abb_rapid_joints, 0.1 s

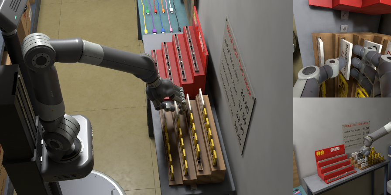R joints 24 -8 38 128 -14 40 9, 515 94 83, 42 -2 -91, 91 -4 42, 12, tips 0 -5 172, 30 31 178, 0 31 178, -30 31 178. Torso joints 551. Camera 291 -1091 1448, 7 68 -73, 99 -12 -2
MoveAbsJ [24.2,-8.2,37.6,127.9,-13.7,40.2,8.7], vmax, fine, tool0;
g_MoveTo 12.3;
Set_thumb [0.0,-4.6,171.8];
Set_index [30.3,31.0,178.2];
Set_middle [0.0,31.0,178.0];
Set_ring [-30.3,31.0,178.0];
Set_torso [550.8];

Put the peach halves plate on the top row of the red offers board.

MoveAbsJ [24.3,-7.7,38.0,128.5,-14.1,38.9,10.0], vmax, fine, tool0;
g_MoveTo 12.0;
Set_thumb [0.0,-5.0,172.4];
Set_index [30.3,31.1,178.5];
Set_middle [0.0,30.6,178.0];
Set_ring [-30.3,30.6,178.0];
